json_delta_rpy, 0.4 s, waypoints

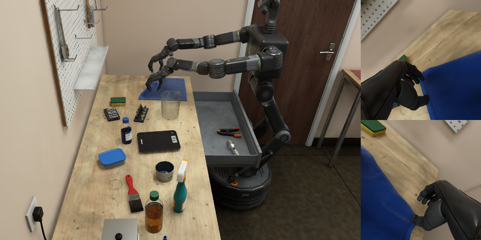R 680 -196 234, 5 0 -100, 100 5 5, 34, tips 15 22 124, 21 72 125, 4 71 125, -13 72 121, -27 74 109. L 690 42 223, 9 0 -100, -100 4 -9, 35, tips 15 -22 125, 21 -72 125, 4 -72 125, -12 -72 121, -28 -74 109. Base. Camera 680 1908 1242, -8 -82 -56, -100 6 5

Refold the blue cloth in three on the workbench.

{"right": {"rotation": {"roll": 0.0, "pitch": 0.4, "yaw": -0.1}, "grip": 0.35, "thumb": {"thumb_x": -0.1, "thumb_y": -0.6, "thumb_z": 0.1}, "index": {"index_x": -0.1, "index_y": 0.3, "index_z": 0.1}, "middle": {"middle_x": 0.0, "middle_y": -0.1, "middle_z": 0.0}, "ring": {"ring_x": 0.0, "ring_y": 0.1, "ring_z": 0.0}, "little": {"little_x": -1.3, "little_y": -0.2, "little_z": 0.0}}, "left": {"position": {"x": -12.1, "y": -2.5, "z": -0.4}, "rotation": {"roll": 0.0, "pitch": 5.0, "yaw": -0.1}, "grip": 0.37, "thumb": {"thumb_x": 0.1, "thumb_y": -0.1, "thumb_z": 0.0}, "index": {"index_x": -0.1, "index_y": -0.2, "index_z": 0.2}, "middle": {"middle_x": 0.1, "middle_y": -0.1, "middle_z": -0.3}, "ring": {"ring_x": -0.1, "ring_y": 0.2, "ring_z": 0.3}, "little": {"little_x": 0.1, "little_y": -0.1, "little_z": 0.0}}, "base": {"forward": -0.2, "left": 0.0, "turn_left": 0.0}}
